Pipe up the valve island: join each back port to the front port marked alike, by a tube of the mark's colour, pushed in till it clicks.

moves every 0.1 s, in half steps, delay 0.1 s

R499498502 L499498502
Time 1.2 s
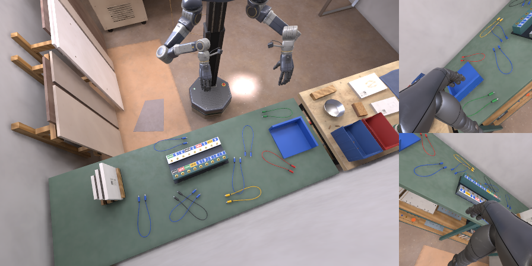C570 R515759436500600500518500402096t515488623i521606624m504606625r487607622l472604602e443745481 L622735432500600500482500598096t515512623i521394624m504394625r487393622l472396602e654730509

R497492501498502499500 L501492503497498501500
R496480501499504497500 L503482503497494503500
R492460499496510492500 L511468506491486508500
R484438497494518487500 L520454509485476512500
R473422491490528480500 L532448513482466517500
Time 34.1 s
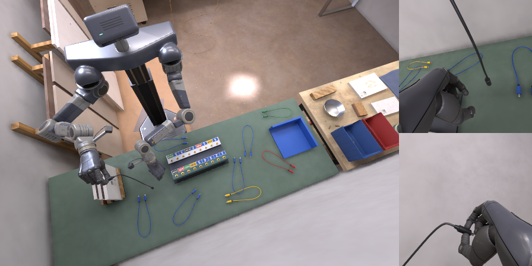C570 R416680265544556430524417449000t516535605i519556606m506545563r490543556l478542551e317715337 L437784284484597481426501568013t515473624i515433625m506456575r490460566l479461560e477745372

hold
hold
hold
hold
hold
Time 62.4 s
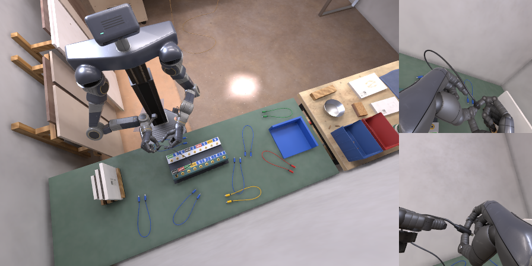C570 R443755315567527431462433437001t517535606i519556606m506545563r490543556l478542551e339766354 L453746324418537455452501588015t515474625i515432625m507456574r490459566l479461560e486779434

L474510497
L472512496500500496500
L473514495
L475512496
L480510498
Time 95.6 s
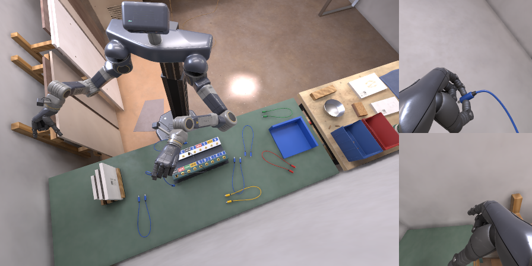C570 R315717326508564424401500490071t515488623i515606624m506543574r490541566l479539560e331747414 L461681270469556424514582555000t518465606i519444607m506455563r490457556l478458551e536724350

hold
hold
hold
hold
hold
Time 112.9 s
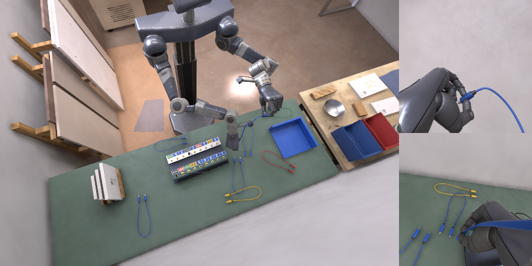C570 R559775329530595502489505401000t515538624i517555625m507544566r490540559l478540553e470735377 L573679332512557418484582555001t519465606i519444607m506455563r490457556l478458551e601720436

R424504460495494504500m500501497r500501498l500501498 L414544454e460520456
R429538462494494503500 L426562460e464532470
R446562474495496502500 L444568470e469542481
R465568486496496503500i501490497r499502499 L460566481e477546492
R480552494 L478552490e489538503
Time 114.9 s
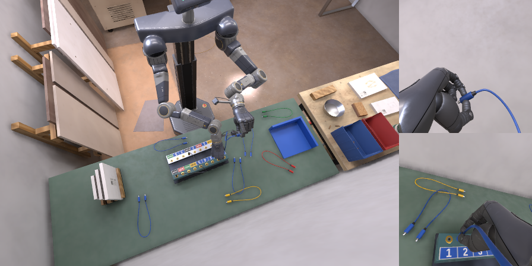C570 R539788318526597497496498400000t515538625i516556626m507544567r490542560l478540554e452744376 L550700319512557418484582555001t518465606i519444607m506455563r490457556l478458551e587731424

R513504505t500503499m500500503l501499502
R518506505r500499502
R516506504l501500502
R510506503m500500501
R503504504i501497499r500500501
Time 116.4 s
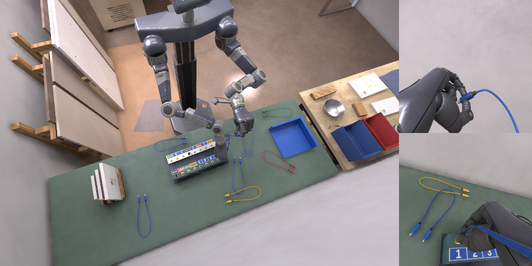C570 R544791318525597496496497400000t514538625i516556626m507543572r490540564l479540558e458744377 L549700319512557418484582555001t518465606i519444607m506455563r490457556l478458551e587731424

R495520504497500505500
R494522503
R495516502
R495506502
R493502501
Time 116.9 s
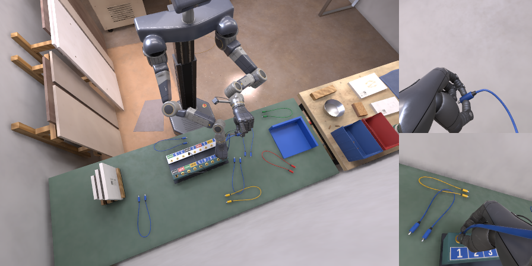C570 R544792319523597494496495400000t515538624i516557626m507543572r490540564l479540558e459744377 L549700319512557418484582555001t518465606i519444607m506455563r490457556l478458551e587731424

R495502502
R495502502
hold
hold
Rt500502499i500497499r500500501l500500501
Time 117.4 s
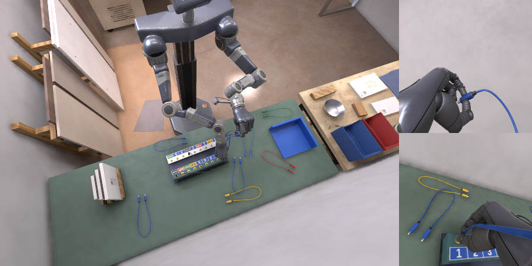C570 R544792319523597494496495400000t515538625i516557626m507543572r490540564l479540558e458744377 L549700319512557418484582555001t518465606i519444607m506455563r490457556l478458551e587731424

Rt500497500i500502500m500500501
Rt500493500i499506500m500500502r500500502l500500501
Rt500492500i499508499l500500501
Rt500492500i499508499 Lt503485493
Rt500496500i499504500
Ri500502500
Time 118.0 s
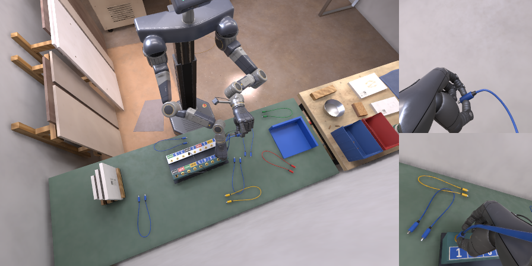C570 R544793319522597495496496400008t515530624i515563625m507543574r490540566l478540559e458744377 L549700318512557418484582555001t518465606i519444607m506455563r490457556l478458551e587731424

hold
Ri500499500
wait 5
R496496503t500505500i501494500
R495494502
Rt500505500i501494500
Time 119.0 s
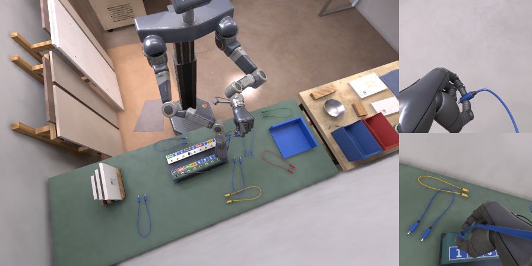C570 R544792319522597495496495400007t515530625i515562626m507543574r490540566l478540559e458744377 L549700319512557418484582555001t518465606i519444607m506455563r490457556l478458551e587731424

R496498503t500505500i500495500
Rt500505500
Rt500501499i500498499
Rt500506498i501493498m500500499r500500499l501500499
Rt501510497i502488496m500500497r500500497l500500497
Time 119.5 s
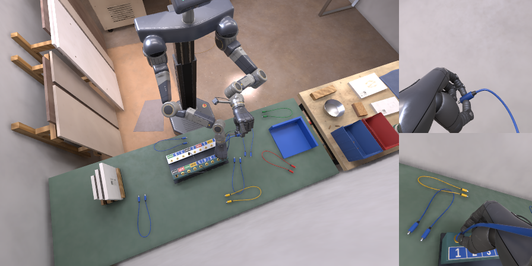C570 R544792319522597495496495400000t515536624i516557626m507543574r490540566l478540559e458744377 L549700319512557418484582555001t518465606i519444607m506455563r490457556l478458551e587731424

Rt501508498i502491498l501500497
Rm500500497r500500497
Rm500500497r500500497l501501498
Rm500500497l500500498
Ri500493497m500500497r500500497l500500498
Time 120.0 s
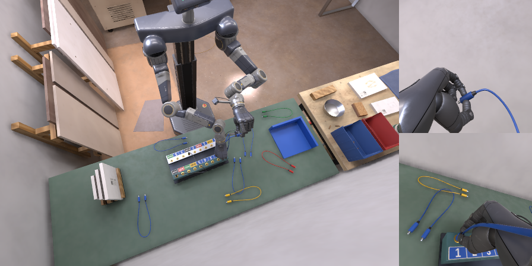C570 R544792319522597495496495400000t515537624i517555626m507544569r490540562l479540556e458744377 L549700319512557418484582555001t518465606i519444607m506455563r490457556l478458551e587731424

Rt500506499i500493498m500500497l500500498
Ri500494498r500501498
R495502502503500499500t500506498m500501498l500501499
R495508502504500500500m500501500
R495514502t500505498r500501500l500500501
R495518502m500500502r500500501
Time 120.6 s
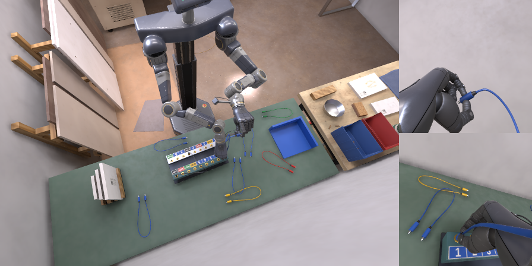C570 R544792319523597496496497400000t515536624i516554626m507544566r490541559l478541553e458744377 L549700319512557418484582555001t518465606i519444607m506455563r490457556l478458551e587731424

R494524503502502501500t500507498i501494498 Lt504485492
R494526503t501510497i502491497m500499500
R494526503t501509498i501493498m500500498r500501499l500501499
Rm500500499e506498501
R494524503504500502500l501500500
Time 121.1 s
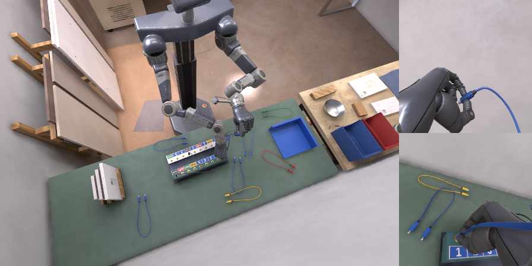C570 R544793319523597496496497400000t515536624i517553625m507544567r490541560l478541554e459744378 L549700319512556418484582555001t520465606i519444607m506455563r490457556l478458551e587731424

Ri501493498 L496500498
hold
Rt501508498i501495499
R493528501t500507498i500497499r500500501
R492532498t500506499m500500501r500499501
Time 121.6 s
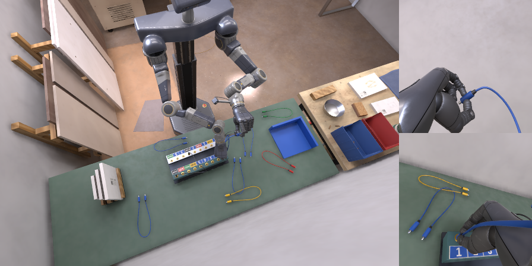C570 R544793319523597496496497400000t515535625i517552626m507544566r490542559l479541554e458744377 L549700319512557418484582555001t520465606i519444607m506455563r490457556l478458551e587731424

R491538500i500498499m500500502r500499502l500499501
R494536503t500505499m500499503r500499502l500499502
R492530507r499500502
R493518505i500498499m500500502r499500502l500500502
R494506506m500500502r500500502
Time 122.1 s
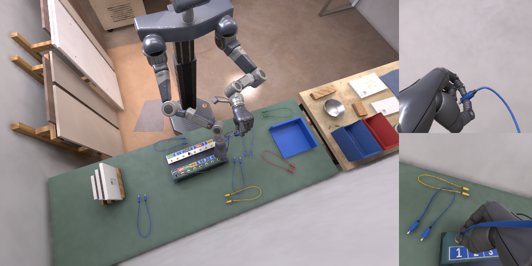C570 R544794318524597496496497400000t516536625i516555626m507543569r490541561l479540556e459744377 L549700319512556418484582555001t520465606i519444607m506455563r490457556l478458551e587731424

R496496507t499503499
R494494506l501500501 Lt501484492
Rm499500501r500500501
Rt500504499i501495499
Rt500505499i501493499m500500499r500500499l500500499
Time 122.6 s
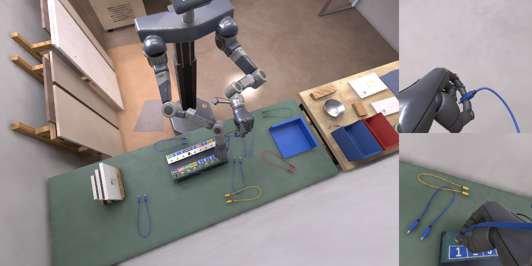C570 R544793319522597497496498400000t515537624i516556626m506543571r490541563l479540557e458744377 L549700318512557418484582555001t519465606i519444607m506455563r490457556l478458551e587731424

Rt500505499i501492498m500500498r500500498
Ri501493498
R496500503t500500499i500497498m500501500r499500500
Rt500494500i500505499m500500503r500500502l500500502
Rt500489500i499510499m500499503r500500502l500499502
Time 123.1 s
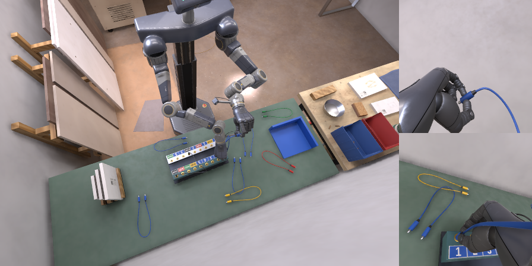C570 R544793319522597497496498400000t515536624i516557626m506544571r490541563l479540557e458744377 L549700319512557418484582555001t519465606i519444607m506455563r490457556l478458551e587731424

Ri499511499m500499503r500500502l500499502
Rm500500502r500500502l500500502
Ri500504500
hold
Rr500499501
hold
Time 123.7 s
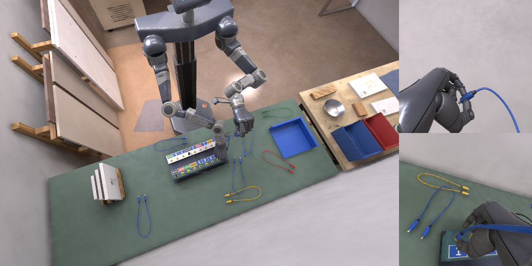C570 R544793319522597497496498400014t515526624i516568625m506543574r490540566l478539560e458744377 L549700319512557418484582555001t519465606i519444607m506455563r490457556l478458551e587731424

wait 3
R492494502
R486484501
R471468503500500496500
R460452506500500491500 L496502503
R446434508500498482500e435504490 L496508512501502503500
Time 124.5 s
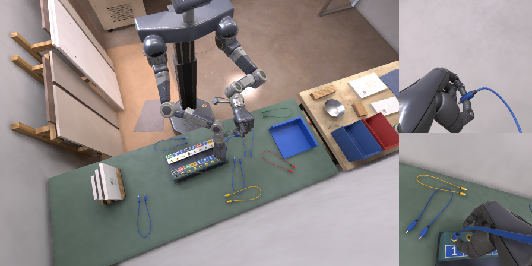C570 R540788319525597497495498400014t515526624i516568625m506543574r490540566l478539560e451745376 L550700319512557418484582555001t519465606i519444607m506455563r490457556l478458551e587732424

R440418511502498471500e418510497 L495518522501504507500
R443408517503498461500e416520509 L498540538502506517500
R450400526502498454500e423528520 L500562550506510526500
R464396533502498449500e440530527 L501580557510514537500
R483398541503496447500e460532528 L504594556510518544500
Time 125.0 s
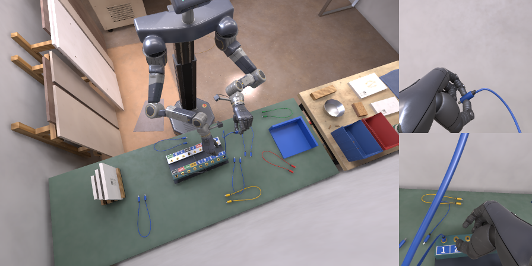C570 R528766323551586499497500400014t515526624i516568625m506543574r490540566l478539560e432749378 L549709326501559420477578558001t519465606i519444607m506455563r490457556l478458551e589741431

R503406549503496447500e483532527 L504604548510518546500
R519416553502498449500e499532527 L503608538510518544500
R531436553501498455500 L502602526509516539500
R534456547501498464500 L500588516506514531500
R527476535502498476500 L498564508505508521500e500516543
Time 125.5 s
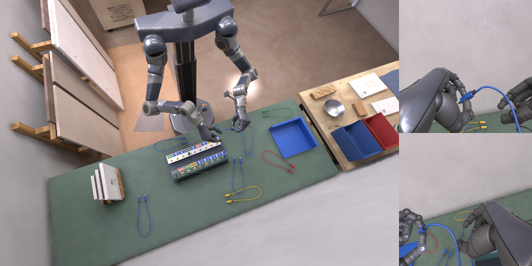C570 R531740336585553501500503400014t515526624i516568625m506543574r490540566l478539560e427758386 L549737338463559428459559569001t519465606i519444607m506455563r490457556l478458551e586762455

R517492523502498488500 L498538504503504511500e506504523
R508500511500500496500 L496518503
hold
hold
L497498501
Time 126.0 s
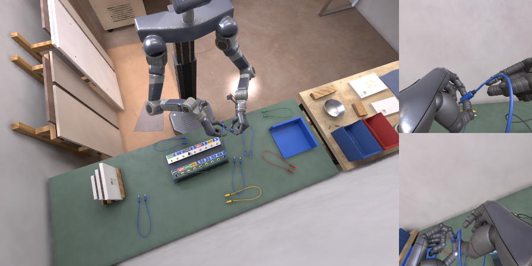C570 R537737341591542502501504400014t515526624i516568625m506543574r490540566l478539560e430762389 L549747339454556431456553572001t519465606i519444607m506455563r490457556l478458551e585765461

hold
hold
hold
R496502500
hold
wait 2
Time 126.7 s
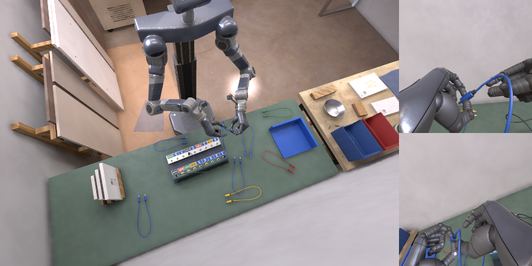C570 R536737341591542502501504400014t515526624i516568625m506543574r490540566l478539560e430762389 L549747339454556431456553572001t519465606i519444607m506455563r490457556l478458551e585765461

R504502505
R511504506499500502500
R518506505498500504500
R522508505
R520510504499502502500
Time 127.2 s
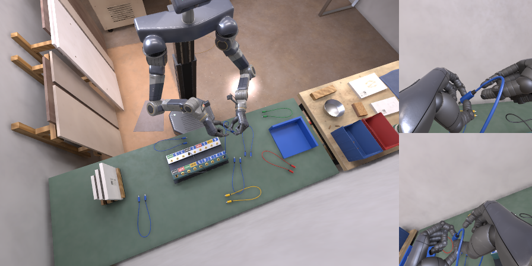C570 R541738342590544502501503400014t515526624i516568625m506543574r490540566l478539560e433762388 L549747339454556431456553572001t519465606i519444607m506455563r490457556l478458551e585765461

R514510503
R510508503
R506504501 Lt501483490i503515491
hold
hold
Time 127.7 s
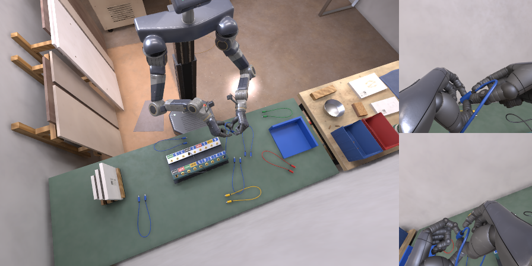C570 R544740342589545501500503400014t515526624i516568625m506543574r490540566l478539560e435762388 L549747339454556431456553572001t519465606i519444607m506455563r490457556l478458551e585765461

hold
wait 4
Rt500505500i499496500
R500500500
Rt500505500i500496500
Rt500505500i500495500
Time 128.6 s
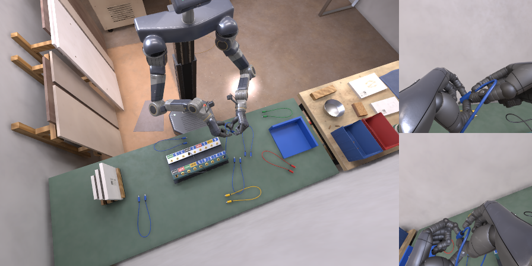C570 R544740342590545501500503400010t515529625i515565625m506543574r490540566l478539560e435762388 L549747339454556431456553572000t518465606i519444607m506455563r490457556l478458551e585765461

Rt500505500i500495500
Rt500505500i500495500
Rt500505500i500495500
Rt500502499i500498499
Rt501506498i501493498m500500499r500500499l501500499
